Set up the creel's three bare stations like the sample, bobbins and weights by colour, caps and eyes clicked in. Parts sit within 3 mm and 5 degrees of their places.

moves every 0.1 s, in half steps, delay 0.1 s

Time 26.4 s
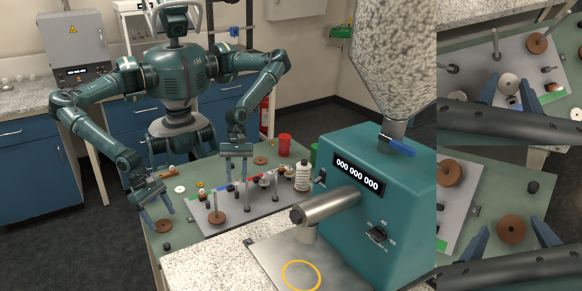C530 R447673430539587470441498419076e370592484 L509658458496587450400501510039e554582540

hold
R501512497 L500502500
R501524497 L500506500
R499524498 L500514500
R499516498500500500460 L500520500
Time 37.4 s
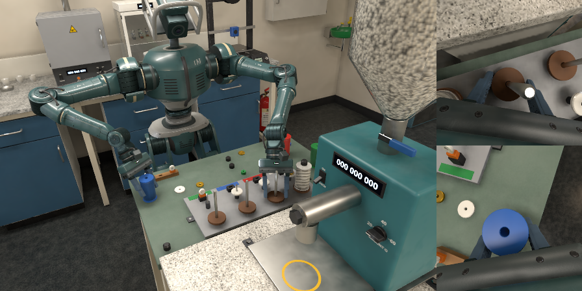C530 R429672467539587470441498419051e342595505 L541672453496587450400501510058e564599548

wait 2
R502490499 L500502500500500500513
R506476498
R523460492
R542454487 L500496500
R564448482 L500482500
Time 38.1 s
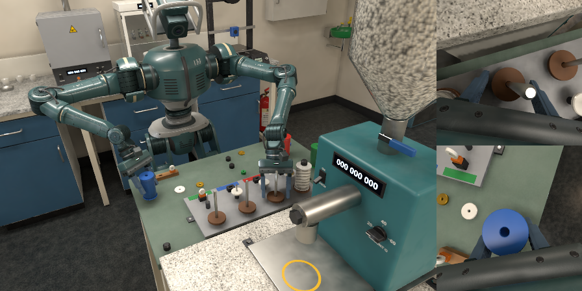C530 R431668466538588470441499419051e343594505 L541673453496587450400501510071e564599548

R579446476 L500462500
R586448474499500498500 L501434502
R590450472 L503414509
R592450472e584464449 L511400530
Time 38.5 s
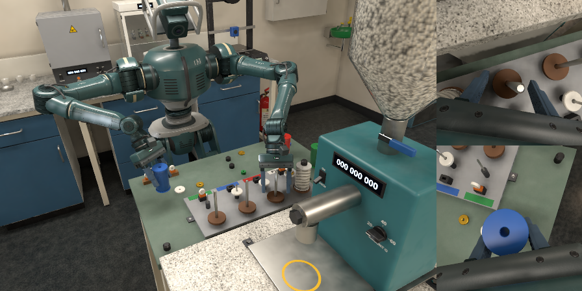C530 R446657462538587470441498419051e355589494 L541665453496587450400501510071e565595549

R594452471 L518398555
R596454472 L525410582
R594456473 L530434602
R596458470 L536456614
